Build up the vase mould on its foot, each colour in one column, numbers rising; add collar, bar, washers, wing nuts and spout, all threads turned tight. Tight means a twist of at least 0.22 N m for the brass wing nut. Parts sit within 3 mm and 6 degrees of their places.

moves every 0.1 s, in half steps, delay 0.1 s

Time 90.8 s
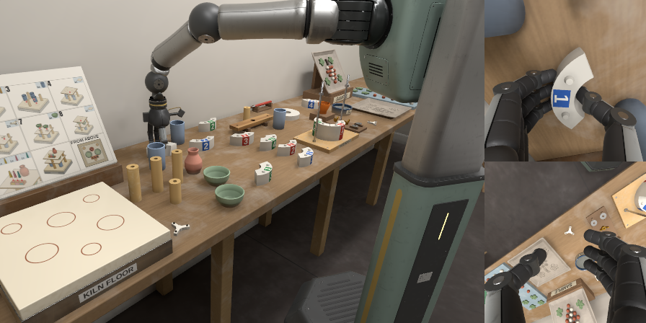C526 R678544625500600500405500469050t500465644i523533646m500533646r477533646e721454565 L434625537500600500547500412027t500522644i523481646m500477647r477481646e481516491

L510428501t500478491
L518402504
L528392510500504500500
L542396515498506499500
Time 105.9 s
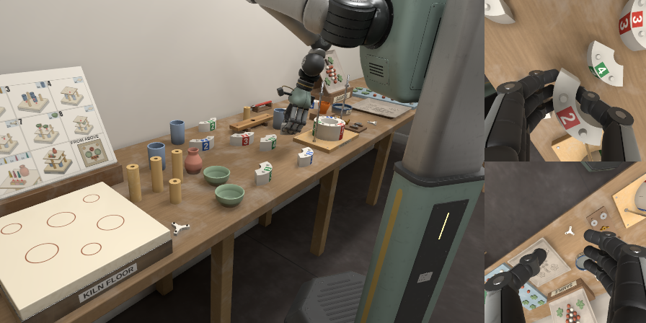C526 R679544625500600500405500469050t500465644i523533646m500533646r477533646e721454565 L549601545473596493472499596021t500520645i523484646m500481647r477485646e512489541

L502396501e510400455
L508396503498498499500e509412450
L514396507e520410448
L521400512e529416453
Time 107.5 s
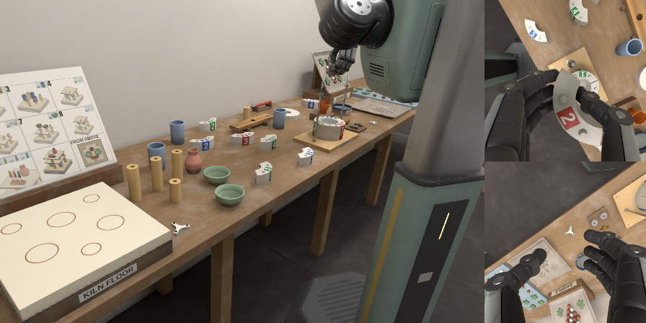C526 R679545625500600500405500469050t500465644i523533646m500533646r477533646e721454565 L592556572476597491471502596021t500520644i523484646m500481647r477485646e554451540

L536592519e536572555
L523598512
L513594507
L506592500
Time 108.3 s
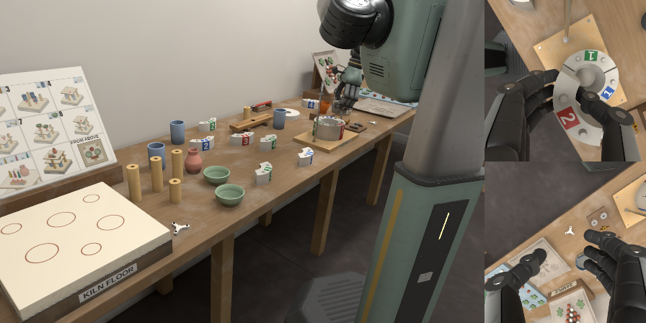C526 R679545625500600500405500469050t500465644i523533646m500533646r477533646e721454565 L602591578476597491471502596021t500520644i523484646m500481647r477485646e566476557

hold
hold
hold
hold
L498510499499500497500
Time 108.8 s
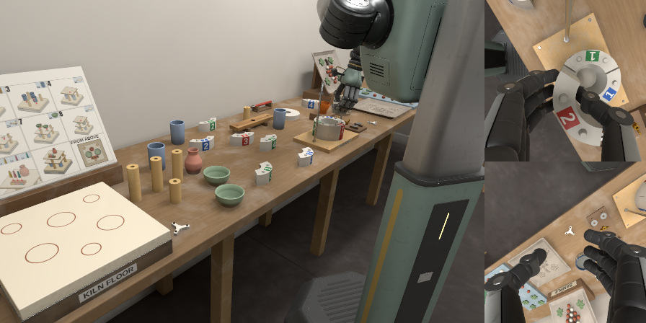C526 R679545625500600500405500469050t500465644i523533646m500533646r477533646e721454565 L602592578477597491471502596021t500520644i523484646m500481647r477485646e566476557

L497526501499502497500e496530511
L498542499e496548518
L499548497e500550517
L499540497e502542513
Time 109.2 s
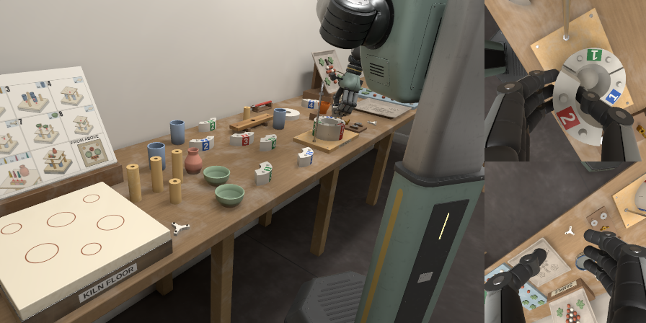C526 R679544625500600500405500469050t500465644i523533646m500533646r477533646e721454565 L602597579478597491472503596021t500520644i523484646m500481647r477485646e565482560

L499528497e497534509
L499520496e495528507
L499514496e498524506
Le497514503
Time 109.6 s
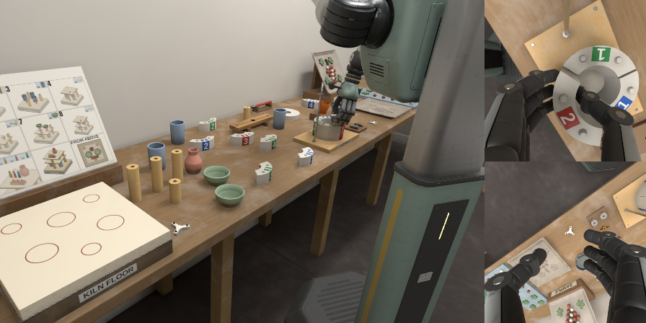C526 R679545625500600500405500469050t500465644i523533646m500533646r477533646e721454565 L602605579478597491472503596021t500520644i523484646m500481647r477485646e564490562

hold
Lt500480492m500515494
L499500497
Lt500485494i500507498m500512496r500507498
Lt500495498i500503499m500504499r500502499
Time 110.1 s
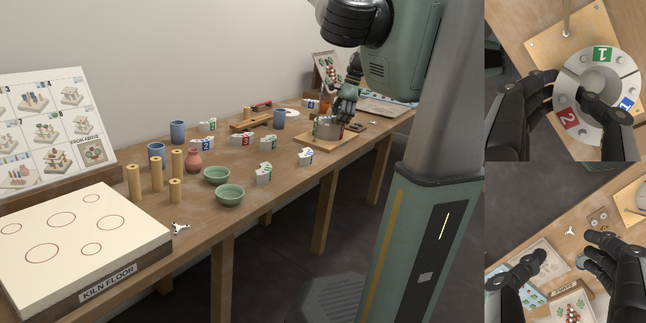C526 R679545625500600500405500469050t500465644i523533646m500533646r477533646e721454565 L602606579477597491472502596021t500519644i523484646m500481647r477484646e564491562

Lt500501500i500499500m500499500r500499500
hold
Li500499500m500499500r500499500
Lt500501500i500499500m500499500r500499500
Lt500503500i500497500m500497500r500497500
Lt500507500i500492500m500494500r500492500
Lt500508500m500495500r500492500
Lt500504500
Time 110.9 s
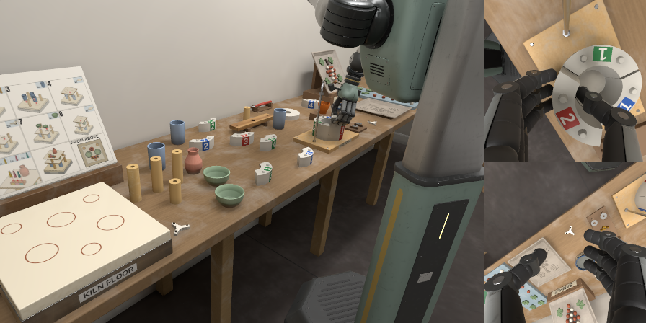C526 R679545625500600500405500469050t500465644i523533646m500533646r477533646e721454565 L602606579478597491472503596030t500524645i523479646m500476647r477480646e564492562

hold
hold
hold
hold
L499482497t500502500i500497500m500498499r500497500
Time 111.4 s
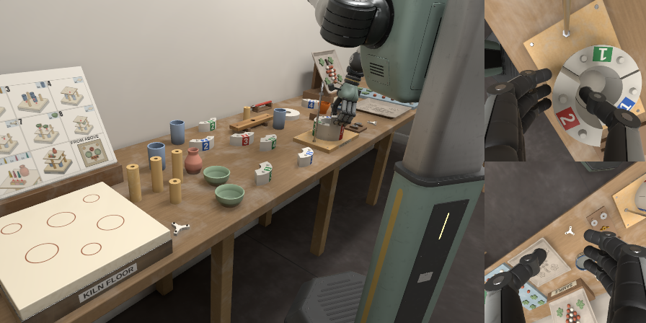C526 R679545625500600500405500469050t500465644i523533646m500533646r477533646e721454565 L602606579478597491472503596037t500528645i523474646m500473647r477474646e564492562

L499462497
L499434497t500502500m500498500
L499410497
L499396497e492430476
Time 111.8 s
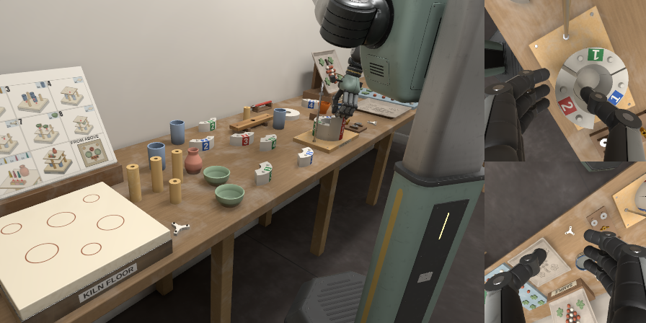C526 R679545625500600499405500469050t500465644i523533646m500533646r477533646e721454565 L602595579478597491472502596041t500530645i523471646m500471646r477471646e562486561

L497394497e504414465
L492394497e499416460
L485394495500498500500e493418453
L469400491499496497500e481420447
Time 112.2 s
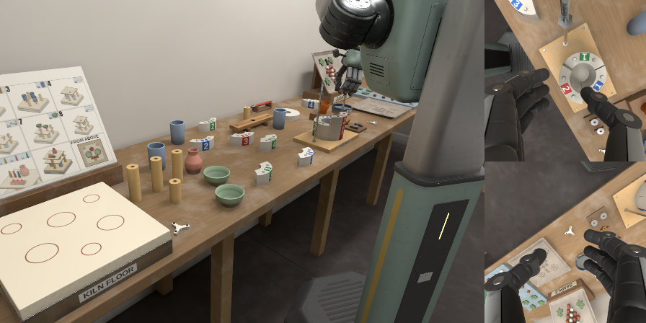C526 R679545625500600499405500469050t500465644i523533646m500533646r477533646e721454565 L602575579478597492472502596041t500530645i523471646m500471647r477471646e560468553

L451410489499496497500e461434448
L426428482501494496500e434454452
L408452478501492496500
L396480476501492496500
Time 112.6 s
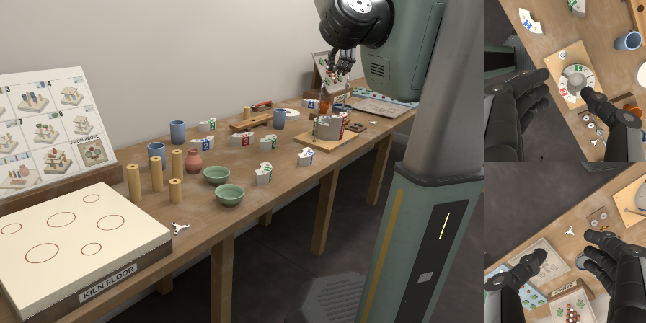C526 R679545625500600499405500469050t500465644i523533646m500533646r477533646e721454565 L589554576480598491469502595041t500530645i523471646m500471647r477471646e551454542

L396504476501492496500
L398522477501492496500
L402532478503492497500e420518463
L402536476503492497500e423522460
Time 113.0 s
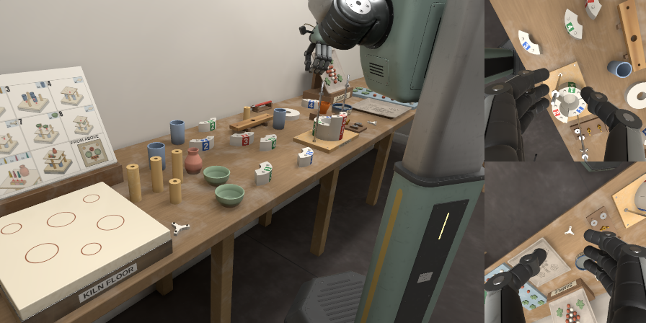C526 R678545625500600500405500469050t500465644i523533646m500533646r477533646e721454565 L569555572484598491464502593041t500530645i523471646m500471647r477471646e530454532

L400536476503492497500e418534461
L399538475501492496500
L400538476501492496500
L402538476503492497500
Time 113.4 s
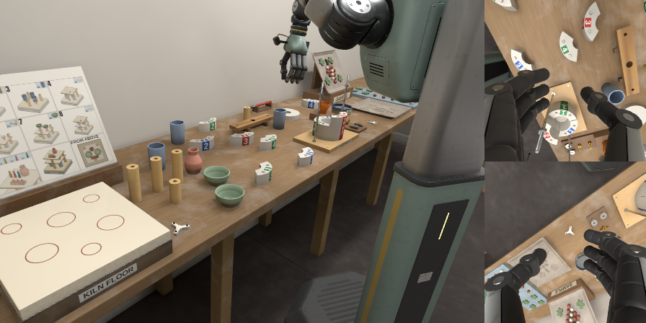C526 R679544625500600500405500469050t500465644i523533646m500533646r477533646e721454565 L545565566488599492457502590041t500530645i523471646m500471647r477471646e511460523

L402538476503492497500
L400538476503492497500
L402536476503492497500
L400538476503492497500e447556439
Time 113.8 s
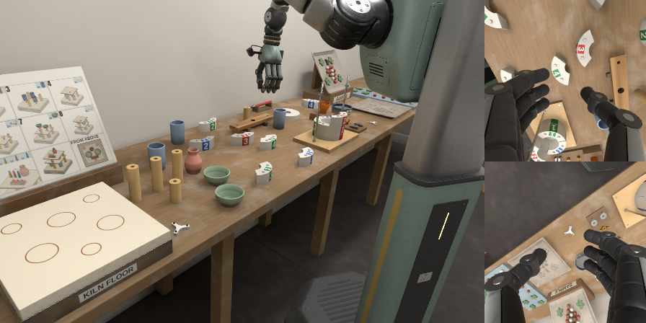C526 R678544625500600500405500469050t500465644i523533646m500533646r477533646e721454565 L524573562492600494452501588041t500530645i523471646m500471647r477471646e497470510

L400538476503492497500
L402540476503492497500
L406538478505494498500e470552451
L406544478503494497500e470562451
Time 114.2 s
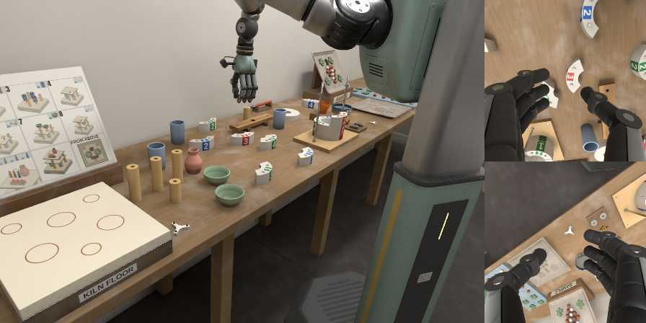C526 R678544625500600500405500469050t500465644i523533646m500533646r477533646e721454565 L502582558496600496447501585041t500530645i523471646m500471647r477471646e487481497

L406548478503492497500e476566460
L412554480503492499500e483560471
L418562480503492499500e487554476
L432568482504494499500e492546487
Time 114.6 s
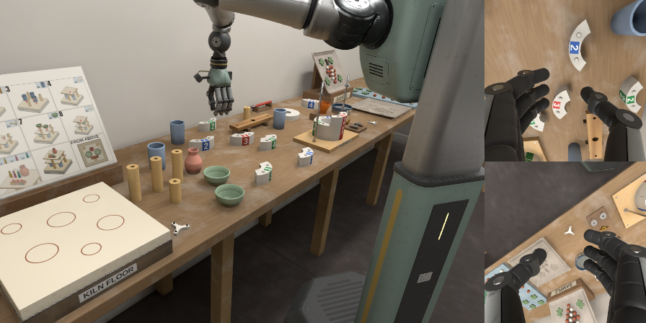C526 R678544625500600500405500469050t500465644i523533646m500533646r477533646e721454565 L482594553499600498442501582041t500530645i523471646m500471647r477471646e482495487

L446572485504496499500e494548494
L469558491e497540503
L489542496e499524508
L500520500
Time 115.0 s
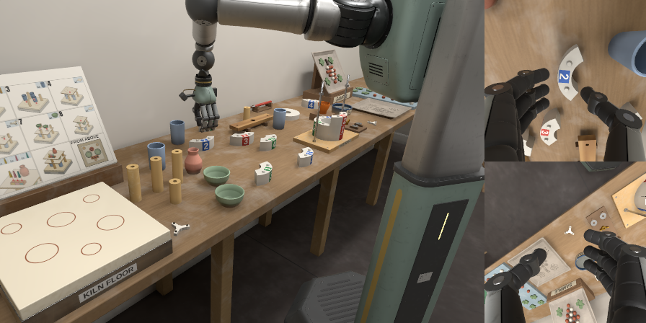C526 R678544625500600500405500469050t500465644i523533646m500533646r477533646e721454565 L471608551500600500440500580041t500530645i523471646m500471647r477471646e480505485

hold
L503496499
hold
hold
hold
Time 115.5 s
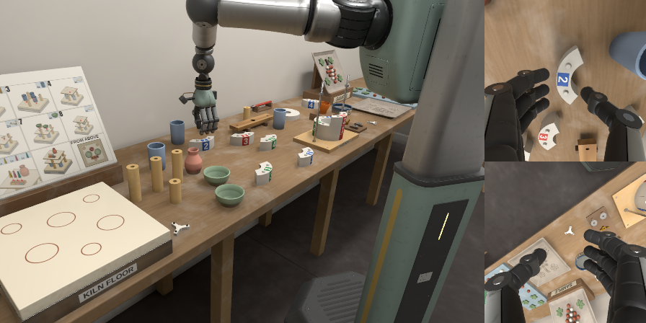C526 R678544625500600500405500469050t500465644i523533646m500533646r477533646e721454565 L471610551500600500440500580041t500530645i523471646m500471647r477471646e480506485

hold
L504496499
hold
hold
hold
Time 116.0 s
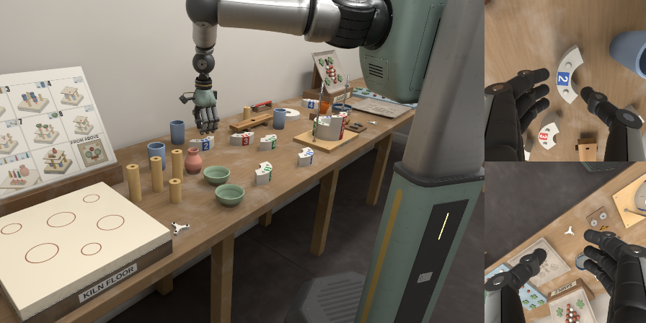C526 R678544625500600500405500469050t500465644i523533646m500533646r477533646e721454565 L471610551500600500440500580041t500530645i523471646m500471647r477471646e480506485

L505512498
L508530496
L508550496e500526517
L505560498500502500500
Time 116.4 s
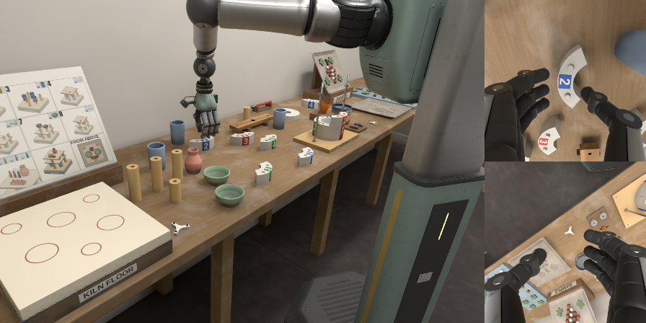C526 R678544625500600500405500469050t500465644i523533646m500533646r477533646e721454565 L472614551500600500440500580041t500530645i523471646m500471647r477471646e480507486

L503552497
L503534499
L503514499
hold
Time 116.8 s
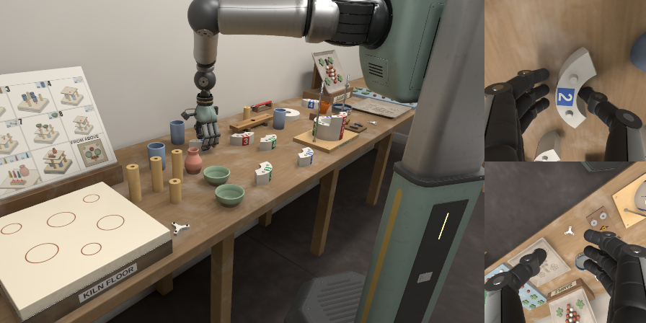C526 R678544625500600500405500469050t500465644i523533646m500533646r477533646e721454565 L473625551500600500441500581041t500530645i523471646m500471647r477471646e481512489

hold
L501498498t500499500i500501500m500502500r500501500
Lt500495500i500504500m500505500r500505500
Lt500492500i500508500m500509500r500508500
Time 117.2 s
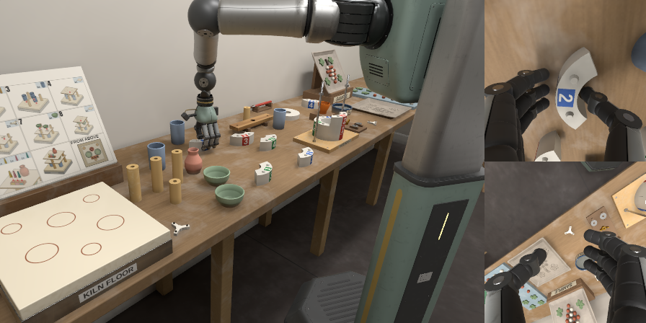C526 R678544625500600500405500469050t500465644i523533646m500533646r477533646e721454565 L473625551500600500441500581040t500530645i523471646m500472647r477472646e481512489

Lt500489500i500510500m500511500r500511500
Lt500495500i500504500m500501500r500503500
Lt500492498i500503499m500503499r500503499
Lt500483493i500507498m500509497r500507497
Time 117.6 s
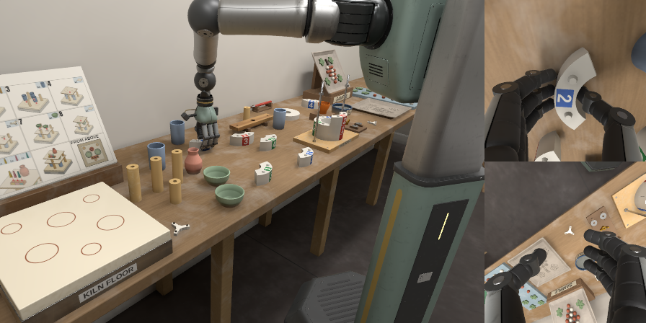C526 R678544625500600500405500469050t500465644i523533646m500533646r477533646e721454565 L473625551500600500441500581026t500522645i523479646m500479647r477480646e481512489

Lt500472486i500513495m500516494r500514495
Lt500473486i500513495m500518493r500514495
Lt500473486i500514495m500522492r500516495
hold
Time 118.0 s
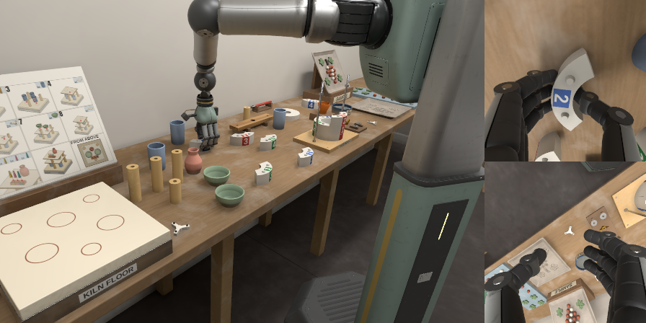C526 R678544625500600500405500469050t500465644i523533646m500533646r477533646e721454565 L473625551500600500441500581021t500517643i523482645m500479646r477482645e481512489

hold
L503480499
L504460499500498500500
L511434506500494500500
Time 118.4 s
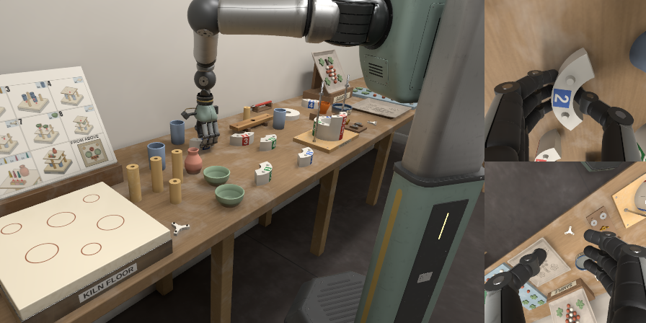C526 R678544625500600500405500469050t500465644i523533646m500533646r477533646e721454565 L473622551500600500441500581020t500517643i523483645m500479646r477483646e481512489

L519412513500490500500
L531404526500482500500t500474487m500520493
L543410534500474500500
L556422547498468499500e506470538
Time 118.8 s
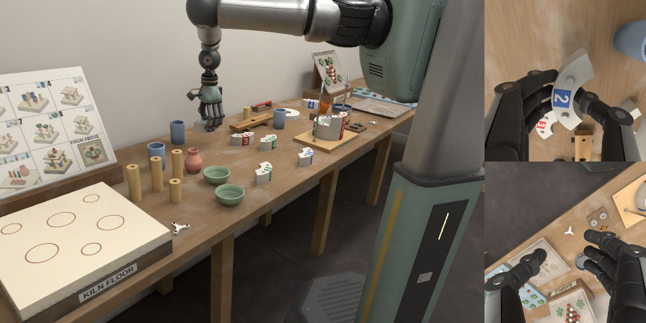C526 R678544625500600500405500469050t500465644i523533646m500533646r477533646e721454565 L478604555500600501433500574020t500517643i523483645m500479647r477483646e480507486

L566436555498462499500e513460560
L572452559498458499500e517462567
L577460563500454500500t500475488i500512496r500515494e522466576
L581472565500452500500e528464578
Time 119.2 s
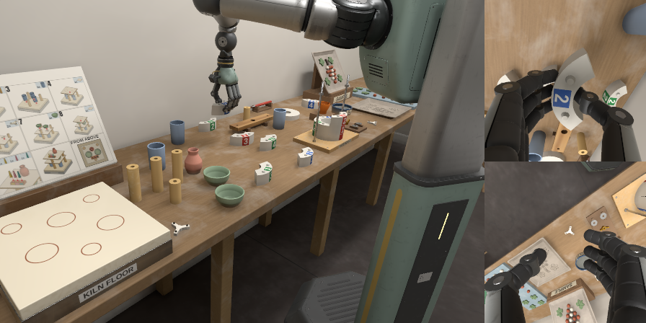C526 R678544625500600500405500469050t500465644i523533646m500533646r477533646e721454565 L490593566501600500416501555020t500517643i523483645m500479647r477483646e483500496

L582480563501450498500e532476579
L584480561501450498500e537474576
L587482560501450498500e539478575
L590482553501450498500e539490569
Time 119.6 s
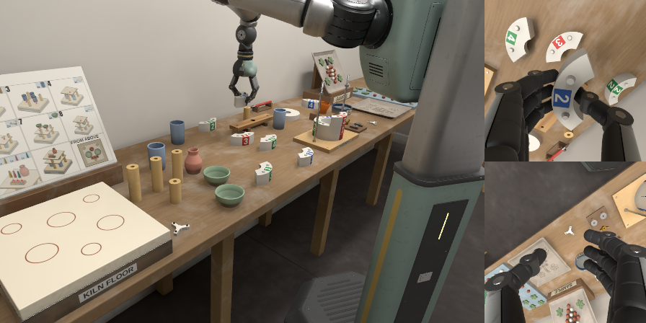C526 R678544625500600500405500469050t500465644i523533646m500533646r477533646e721454565 L510587581502600500401502516020t500518643i523483645m500479647r477483646e489493513

L593484550501448498500e543488566
L593484543503448499500e548482563
L598480541503448499500t500476489e547486559
L599482533501448498500e548494557
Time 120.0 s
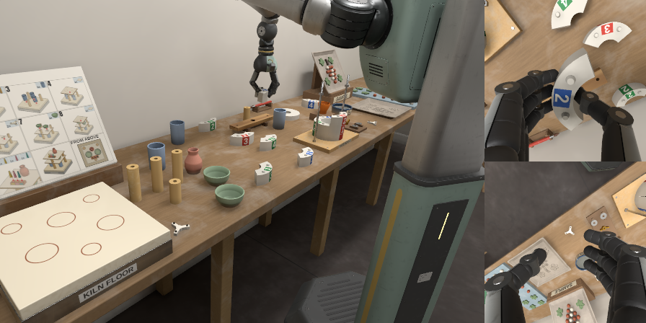C526 R678544625500600500405500469050t500465644i523533646m500533646r477533646e721454565 L530584592503600501403503477020t500518643i523483645m500479647r477483646e498490527

L601482527501448498500e550486551
L603482521503448499500e554486551
L600484516503450499500e554492546
L602484510503450499500i500511496m500519493r500513495e561484545
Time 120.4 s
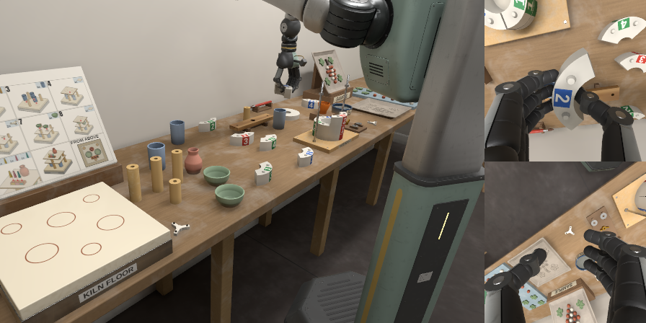C526 R679545625500600500405500469050t500465644i523533646m500533646r477533646e721454565 L553581598503600502418504442021t500518644i523483645m500480646r477483645e509487538

L606482507501450498500t500476489e563486543
L606486505501450498500e563498543
L606494505503450499500e570498543
L602502504503450499500e577496542
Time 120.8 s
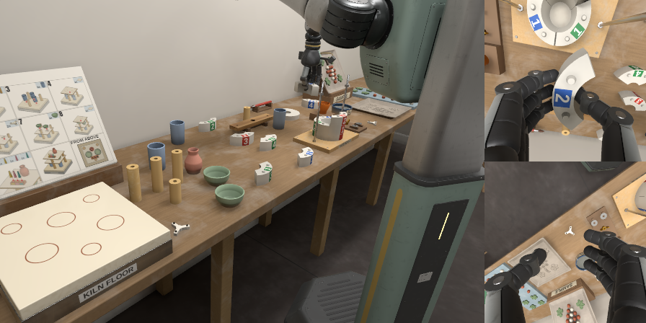C526 R679545625500600500405500469050t500465644i523533646m500533646r477533646e721454565 L573578600503600504441505419021t500518644i523483645m500480646r477483645e522484547

L601512503503452499500e577508540
L589534501503458499500e569534539
L570550501503466499500e558544533
L540550501501480498500e537538521
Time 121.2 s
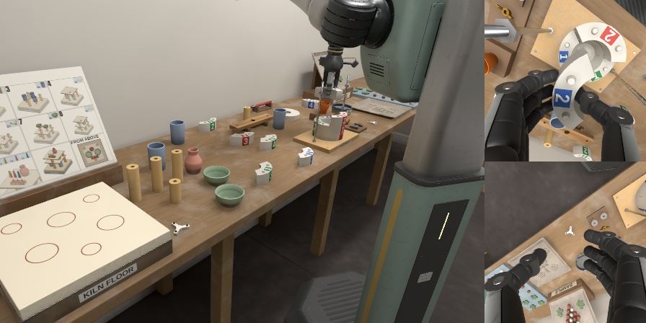C526 R679545625500600500405500469050t500465644i523533646m500533646r477533646e721454565 L597584602501600506476506403021t500518644i523483645m500480646r477483645e538487556

L515538499501492498500
L501518496
hold
hold
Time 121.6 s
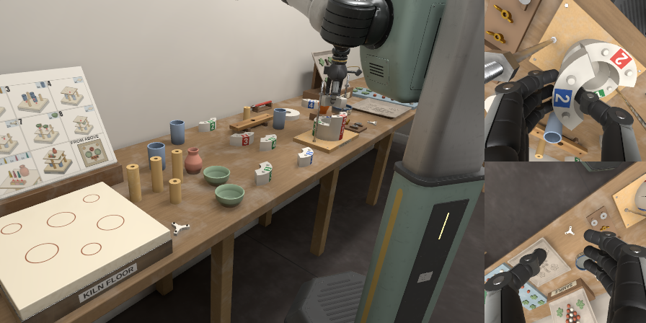C526 R678545625500600500405500469050t500465644i523533646m500533646r477533646e721454565 L601591602501600506482506402021t500518644i523483645m500480646r477483645e543493559

L499498497
hold
hold
L495498496
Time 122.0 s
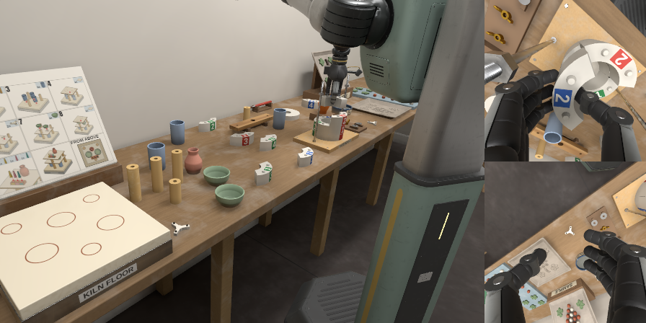C526 R679545625500600500405500469050t500465644i523533646m500533646r477533646e721454565 L601591602501600506482506402021t500518644i523483645m500480646r477483645e543493559

L495498496
Lt500477489i500510496
hold
L499498497
hold
L498502499499500502500
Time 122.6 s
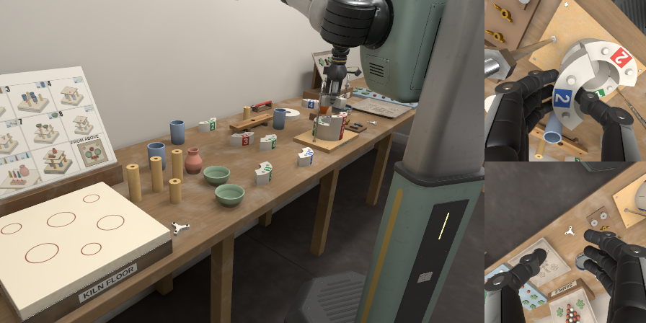C526 R679545625500600500405500469050t500465644i523533646m500533646r477533646e721454565 L600591602501600506482506402021t500518644i523483645m500480646r477483645e543493559

L497512501496500505500
L499528502494500504500
L500544500
L497546497
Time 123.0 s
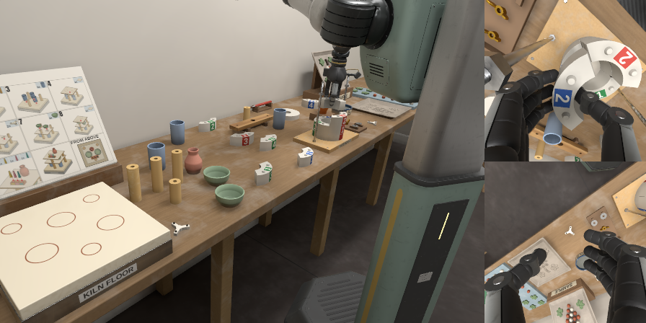C526 R679544625500600500405500469050t500465644i523533646m500533646r477533646e721454565 L600595603499600503482503402021t500518644i523483645m500480646r477483645e546495560

L496536494500500500500
L498524493
L498516493
L499510496
